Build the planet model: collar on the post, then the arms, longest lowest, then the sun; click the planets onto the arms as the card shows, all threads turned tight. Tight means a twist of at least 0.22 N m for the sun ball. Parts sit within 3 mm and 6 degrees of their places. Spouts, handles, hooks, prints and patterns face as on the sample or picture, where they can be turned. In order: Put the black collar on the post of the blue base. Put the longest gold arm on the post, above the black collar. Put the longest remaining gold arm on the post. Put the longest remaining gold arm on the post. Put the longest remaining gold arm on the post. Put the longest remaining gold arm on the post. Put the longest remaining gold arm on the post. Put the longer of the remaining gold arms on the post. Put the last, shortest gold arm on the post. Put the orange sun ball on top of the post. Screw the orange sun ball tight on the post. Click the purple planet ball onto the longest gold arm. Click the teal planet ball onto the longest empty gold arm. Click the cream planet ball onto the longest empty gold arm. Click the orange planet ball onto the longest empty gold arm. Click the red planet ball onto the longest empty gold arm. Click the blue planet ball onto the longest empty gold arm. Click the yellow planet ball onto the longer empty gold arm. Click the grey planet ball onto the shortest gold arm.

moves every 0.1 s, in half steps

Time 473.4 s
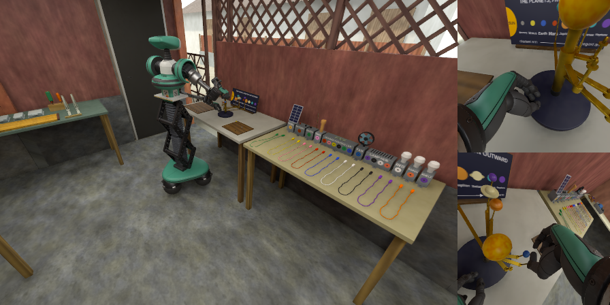C532 R491665781499600501594501466000t517535606i518559607m506543571r490540564l479540557e468629703 L475705803549585480461501408006t515464624i524443625m506443625r490459566l478461560e359643797

R549530439497504500500t500494500r500500501
R557550430499504502500t500498499m500500501
R555558429500504500500l500500501e502470434
R554560430500504500500e501468442 Lm499490505
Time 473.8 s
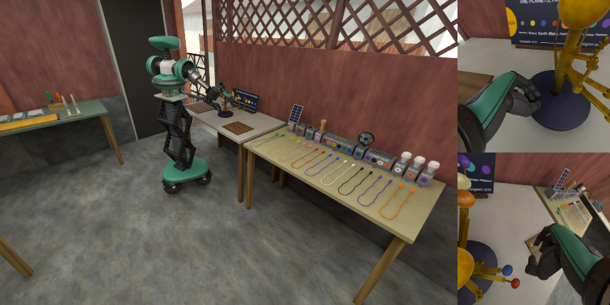C532 R502673766498600500593502464013t517527606i517567608m506543574r490540566l478540558e469624690 L475705803549585480461501408006t515464624i524443625m506443625r490459566l478461560e359643797

R554558430500506500500e499470450
R554558430499506502500l501500501e498472458
R554562433
R549570437498502499500
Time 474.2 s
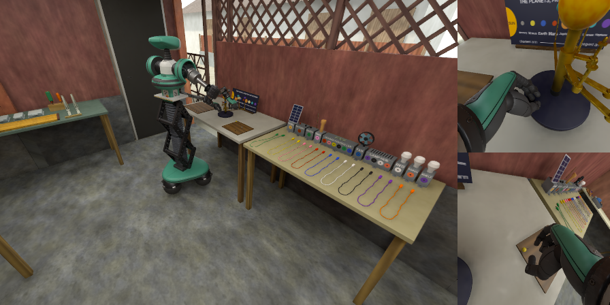C532 R513686752498600500592502460013t517527606i517567608m506543574r490540566l479540559e468618681 L475705803549585480461501408006t515464624i524443625m506443625r490459566l478461560e359643797

R540576448498504499500l500499500
R525580466
R514572483
R507556495
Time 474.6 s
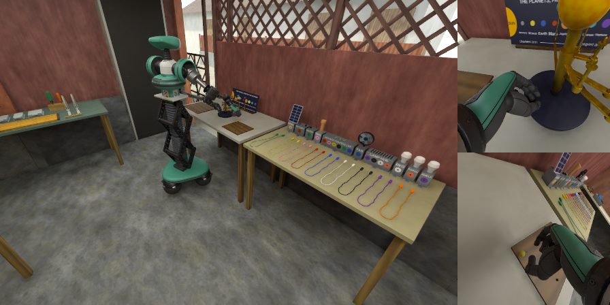C532 R519701744498600499591502458013t517527606i517567608m506543574r490540566l479539559e466621681 L475705803549585480461501408006t515464624i524443625m506443625r490459566l478461560e359643797

R503536500
R500518503 Lm500490505
R502506501
hold
Lm500490506
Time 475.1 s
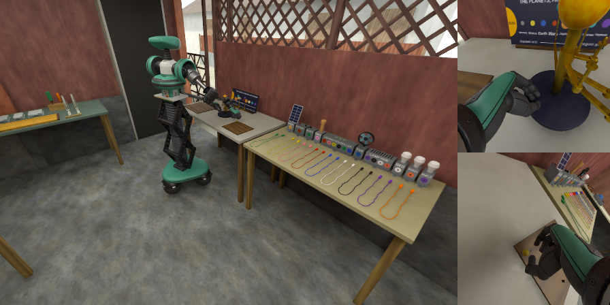C532 R519705743499600499591501458013t517527606i517567608m506543574r490540566l479539559e465624682 L475705803549585480461501408006t515464624i524443625m506443625r490459566l478461560e359643797

hold
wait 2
R503522503502500501500
R503542505503502500500 Lm500489505
R502548504
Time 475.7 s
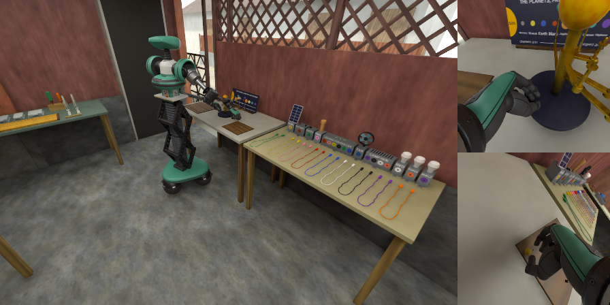C532 R519708744498600500591502458013t517527606i517567608m506543574r490540566l479539559e464626683 L475705803549585480461501408006t515464624i524443625m506443626r490459566l478461560e359644797

R503536503
R503520503
hold
R503502500
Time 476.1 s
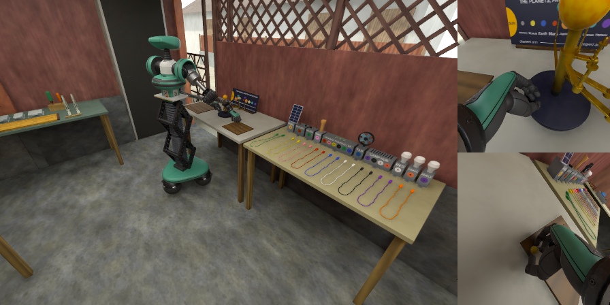C532 R519714744499600501591501458013t517527606i517567608m506543574r490540566l479539559e462628685 L475705803549585480461501408006t515464624i524443625m506443626r490459566l478461560e359644797

Rt500503500i500497500
Rt501505500i501495500
Ri501495500 Lm500489504
Rt500503500i501495500
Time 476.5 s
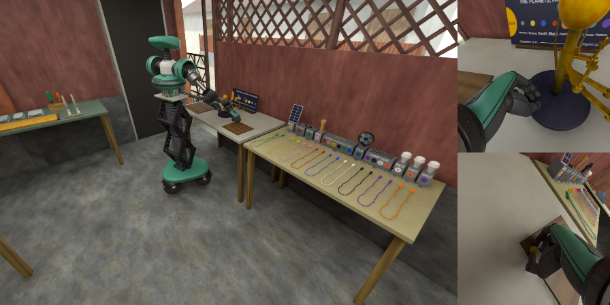C532 R519714744499600501591501458007t518531606i518562608m506543574r490540566l479539559e462628685 L475705803549585480461501408006t515464624i524443625m506443625r490459566l478461560e359644797

Ri501495500
Rt500497500i500499500
Rt500500499i500498498m500500499r500500499l500501499 Lm499489505
Rt501502498i500498498m500500497r500500497l501500497
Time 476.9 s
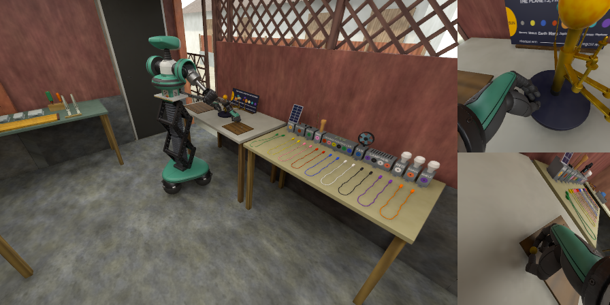C532 R519714744499600501591501458008t517530606i518561608m506543574r490540566l479539559e462628685 L475705803549585480461501408006t515464624i524443625m506442625r490459566l478461560e359644797

Rt500504498i500496498
Rt500503499m500500497r500500497l501500497
Ri501496499m500500497r500500497l500500498 Lm500490506
Ri501496499m500500497l500500498
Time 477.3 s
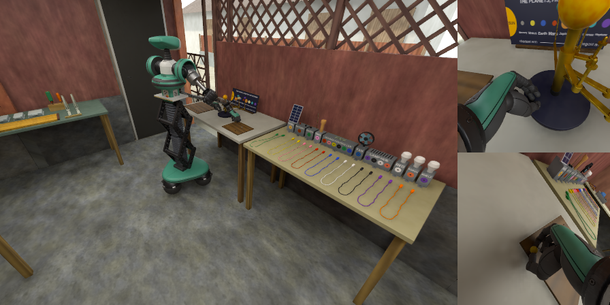C532 R519714744499600500591501458005t518532606i518560607m507544569r490540561l479539555e462628685 L475705803549585480461501408006t515464624i524443625m506442625r490459566l478461560e359644797

Rt500502499m500500497r500500497l500500498
R502498501m500500497l500501498
R503476503
R503448503m500501498r499501499l500501499
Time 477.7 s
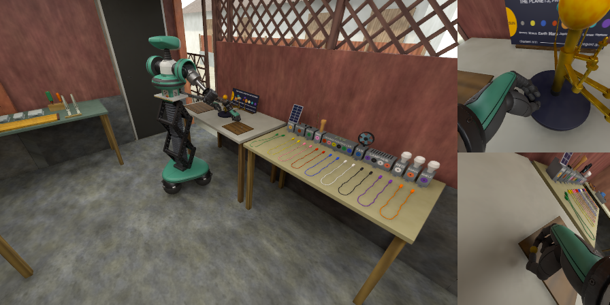C532 R519711744499600501591501458004t518532606i519560608m507544566r491540559l479540553e463628684 L475705803549585480461501408006t515464624i524443625m506443625r490459566l478461560e359644797

R503420503e523452472
R504404501
R503394503m500500499r500501499l500501499
R501390506
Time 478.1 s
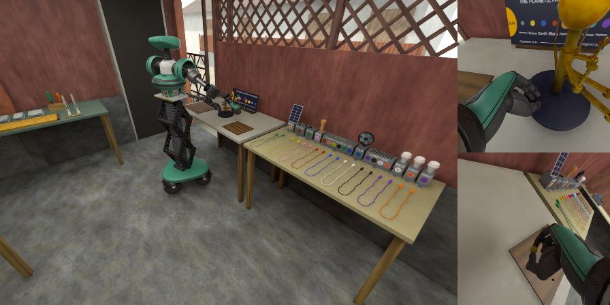C532 R519691744499600501591501458005t518532606i519560608m507545565r490541558l478541552e467617679 L475705803549585480461501408006t515464624i524443625m506443625r490459566l478461560e359643797

R494390513
R485394524
R470406543
R458422558 Lm499489505
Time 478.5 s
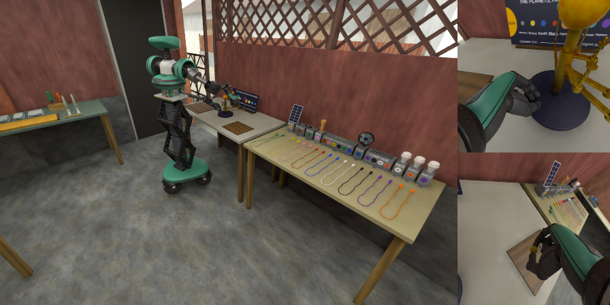C532 R514670750499600501591501458005t518532606i519560608m507544564r490541558l478541552e471609677 L475705803549585480461501408006t515464624i524443625m506443625r490459566l478461560e359643797

R444448573e505542548
R436468582e501556565
R431488588502500501500e495564579 Lm500489505
R431500588e490562585
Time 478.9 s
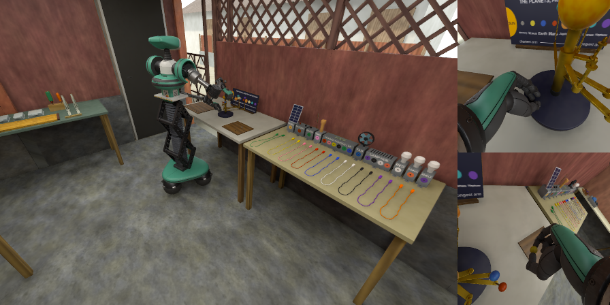C532 R502663764499600501591501458005t518532606i519560608m507544564r490541558l478541552e471619689 L475705803549585480461501408006t515464624i524443625m506442625r490459566l478461560e359643797

R431508588e503534585
R432510587e530484586
R438514579e538460583
R449518566e526466575
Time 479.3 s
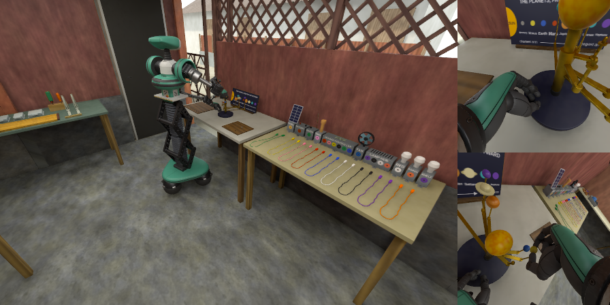C532 R486666783499600500591501458005t518532606i519560608m507544564r490541558l478541552e475620707 L475705803549585480461501408006t515464624i524443625m506443625r490459566l478461560e359644797

R466528545e508486550
R485534521e500502523
R498526506
R502512501
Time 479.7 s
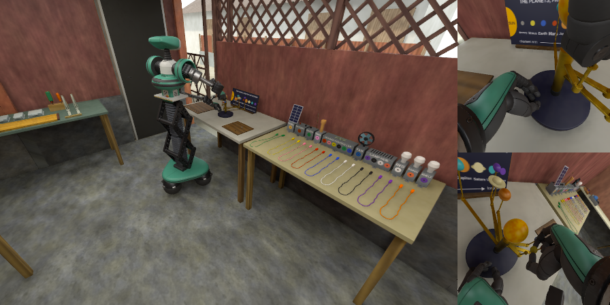C532 R483671787499600501591501458005t518532606i519560608m507544564r490541558l478541552e476619714 L475705803549585480461501408006t515464624i524443625m506442625r490459566l478461560e359644797

Lm500489506
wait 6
R504502501
Lm499488505
hold
hold
R503502503
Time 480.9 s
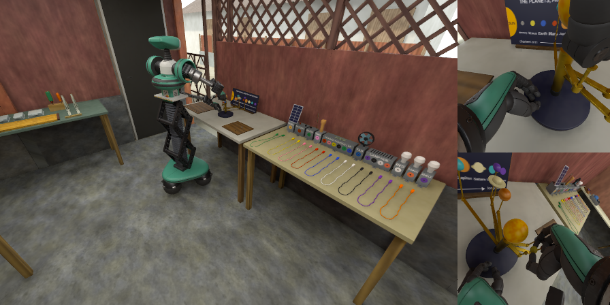C532 R483671787499600501591502458005t518532606i519560608m507544564r490541558l478541552e476619714 L475705803549585480461501408006t515464624i524443625m506442625r490459566l478461560e359644797

R502502507
R500504510 Lm500489505
R498506512498500499500
R500508510
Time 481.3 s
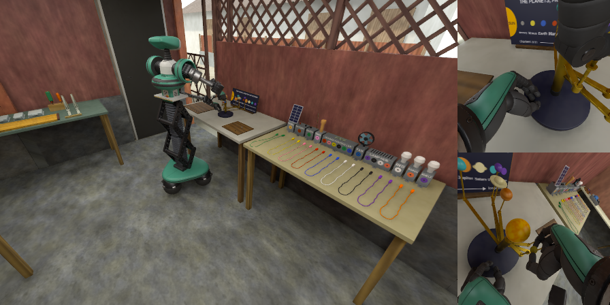C532 R482671788499600500591501458005t518532606i519560608m507544564r490541558l478541552e475620715 L475705803549585480461501408006t515464624i524443625m506442625r490459566l478461560e359644797

R503510505
R504510501
R503512500
R502510501
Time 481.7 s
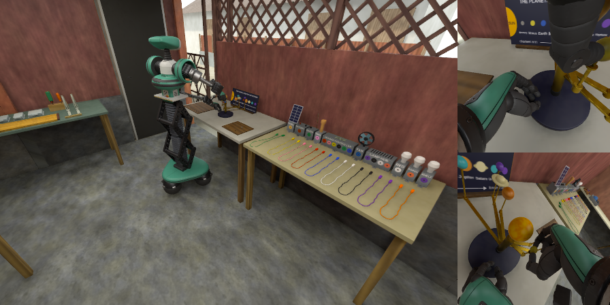C532 R482673789499600500591501458005t518533606i519560608m507544564r490541558l478541552e475620716 L475705803549585480461501408006t515464624i524443625m506442625r490459566l478461560e359644797

hold
R503500503
hold
hold
